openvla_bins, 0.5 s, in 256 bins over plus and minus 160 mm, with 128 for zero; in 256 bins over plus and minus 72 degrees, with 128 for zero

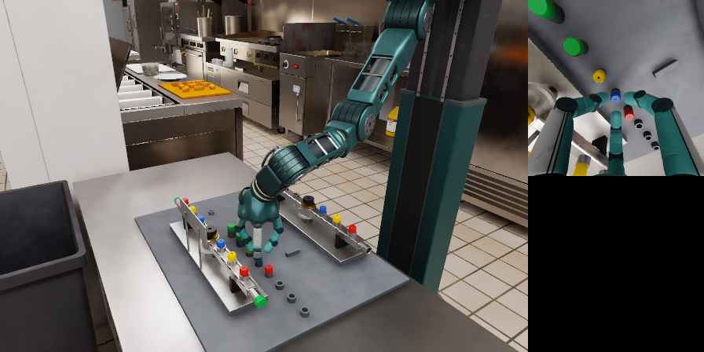R -12 173 870, 0 91 41, 84 23 -49, 27, tips 0 -22 152, 19 11 153, -19 11 153. Base. Camera 571, 0 -91 -41

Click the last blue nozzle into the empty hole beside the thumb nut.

127 138 132 128 128 128 47 128 128 128 128 128 128 128 128 128 128 128 128
